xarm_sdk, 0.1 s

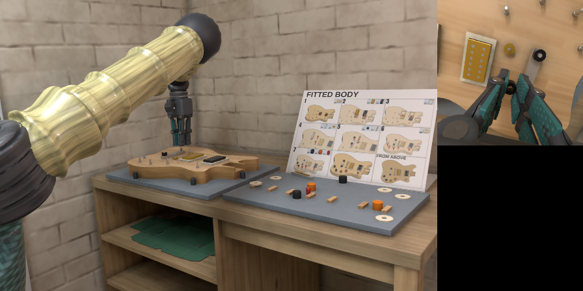R 897 43 997, -2 0 -100, 19 98 0, 15. Camera -277 -815 1257, 84 51 -20, 50 -86 -6
arm.set_servo_cartesian([897.3, 42.8, 996.6, -179.8, -1.2, 168.8])
arm.set_gripper_position(116)

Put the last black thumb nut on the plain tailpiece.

arm.set_servo_cartesian([910.5, 67.4, 994.3, -180.0, -0.6, 169.9])
arm.set_gripper_position(3)
